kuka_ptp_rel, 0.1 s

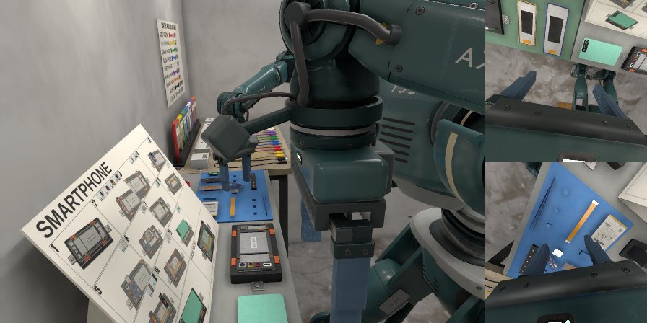R joints 106 61 -115 119 -88 77 101, 394 -259 885, 0 0 -100, 70 71 0, 68. L joints 140 79 -112 129 114 -105 51, 301 315 1051, 0 0 -100, 0 -100 0, 110. Torso joints 344. Base. Camera 368 562 1248, 1 -94 -35, -100 1 -5

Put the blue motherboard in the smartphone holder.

R: PTP_REL {A1 -0.09, A2 1.37, A3 -0.14, A4 -0.98, A5 0.00, A6 0.37, A7 7.24}
L: PTP_REL {A1 -0.16, A2 0.14, A3 -0.14, A4 0.13, A5 -0.25, A6 0.17, A7 -0.06}
SET_torso({t1 1.6})
